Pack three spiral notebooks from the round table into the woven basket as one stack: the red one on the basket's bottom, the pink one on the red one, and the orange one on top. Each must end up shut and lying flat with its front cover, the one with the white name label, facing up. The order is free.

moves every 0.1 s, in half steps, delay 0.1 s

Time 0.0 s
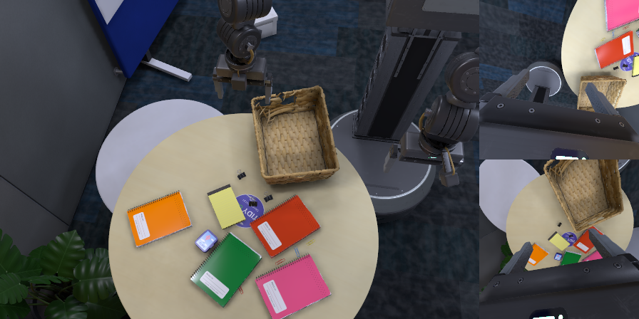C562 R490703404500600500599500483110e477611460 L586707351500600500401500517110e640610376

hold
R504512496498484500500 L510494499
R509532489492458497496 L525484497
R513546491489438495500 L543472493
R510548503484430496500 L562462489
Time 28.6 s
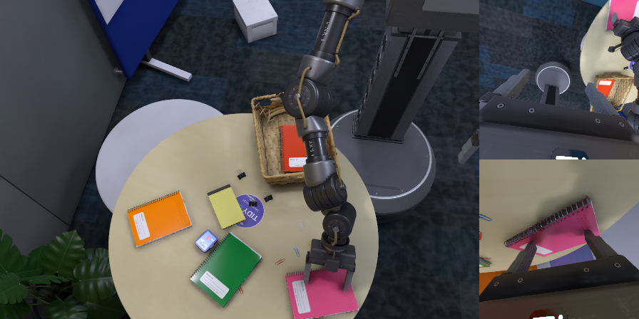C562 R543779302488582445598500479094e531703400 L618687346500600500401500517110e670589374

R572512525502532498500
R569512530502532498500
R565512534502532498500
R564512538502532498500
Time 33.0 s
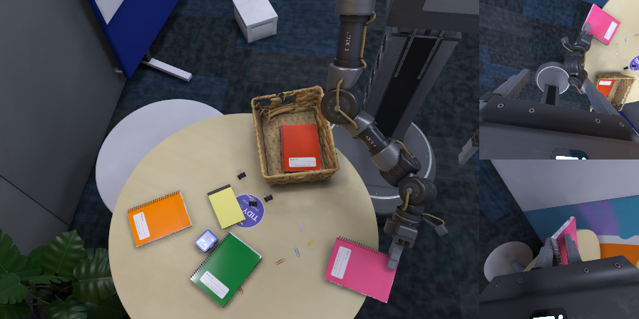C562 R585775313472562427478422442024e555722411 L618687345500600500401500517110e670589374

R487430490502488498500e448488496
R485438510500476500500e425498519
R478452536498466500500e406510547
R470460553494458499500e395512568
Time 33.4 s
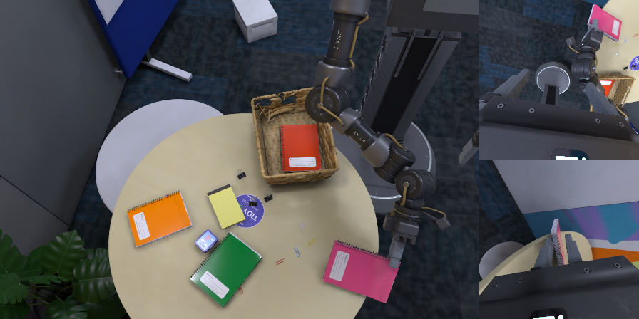C562 R582761313480563425485423439025e545720411 L618687345500600500401500517110e670589374

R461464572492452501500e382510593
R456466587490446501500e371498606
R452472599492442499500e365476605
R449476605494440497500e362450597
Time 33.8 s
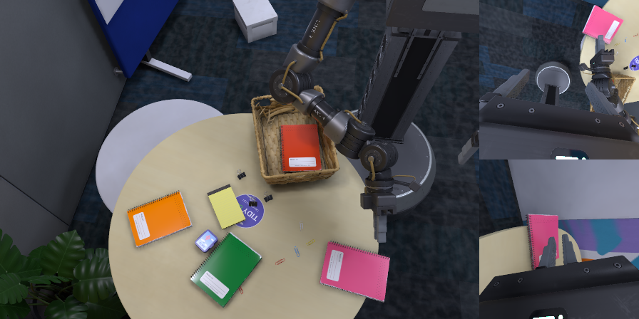C562 R574754328506559419506419441006e522721428 L618687345500600500401500517110e670589374

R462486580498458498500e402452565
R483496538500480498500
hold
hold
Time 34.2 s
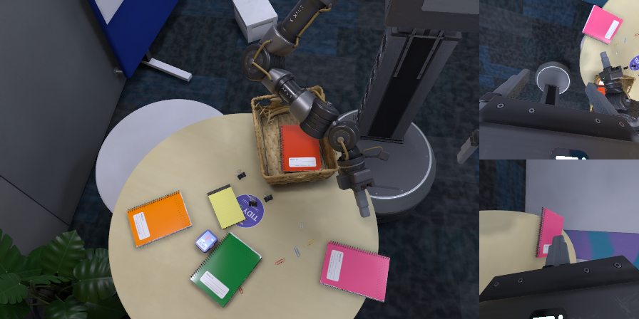C562 R567751341526557422518418446000e503714442 L618687345500600500401500517110e670589374

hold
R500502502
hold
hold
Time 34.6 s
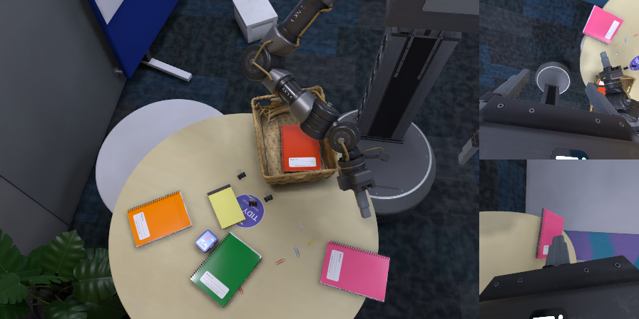C562 R568751340526557422518418446000e503713442 L618687345500600500401500517110e670589374

hold
R498510480499486522524
R494518461501474542540
R492520449502466553540
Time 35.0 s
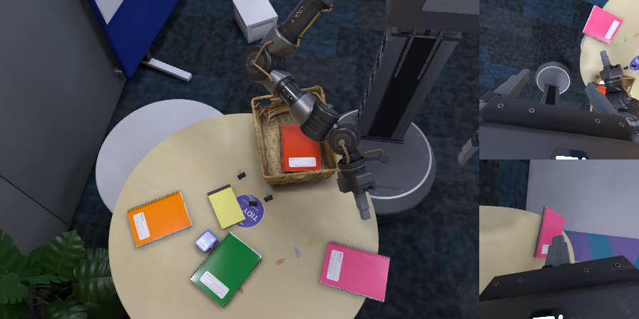C562 R567753338525560424530420447006e503713440 L618687345500600500401500517110e670589374

R492518451502462553540
R491516455504460553534
R493514457504458553537
R493514459506458551500e519456426
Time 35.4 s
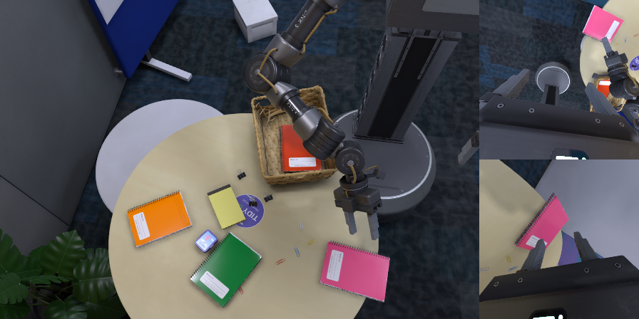C562 R566756328520570431569440459064e506707425 L618687345500600500401500517110e670589374

R493516459506456551523e523454426
R491518459508454549500
R492524463509454547500
R492526465509456543500
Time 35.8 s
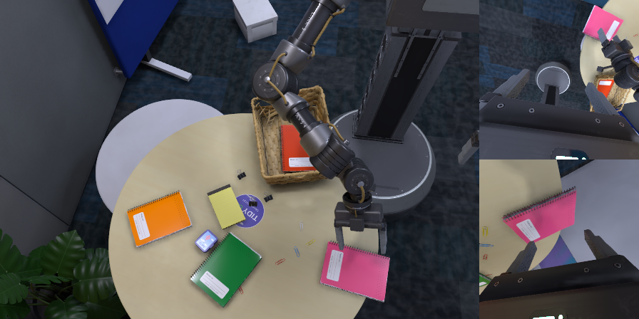C562 R564760320515579440594471485094e510699411 L618687345500600500401500517110e670589374

R495530471510460537500
R495532475508464531500
R496534483507470525500
R497524492504482515500
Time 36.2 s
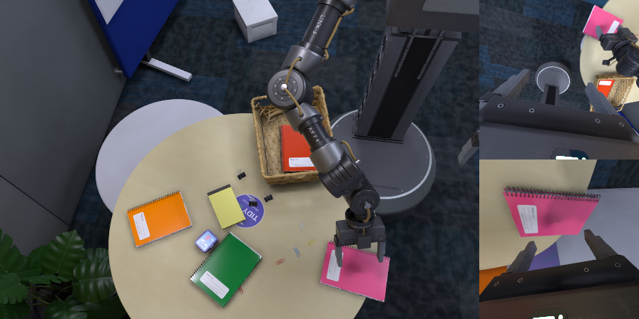C562 R563767314509585449599496511094e518693400 L618687345500600500401500517110e670589374

hold
hold
hold
hold
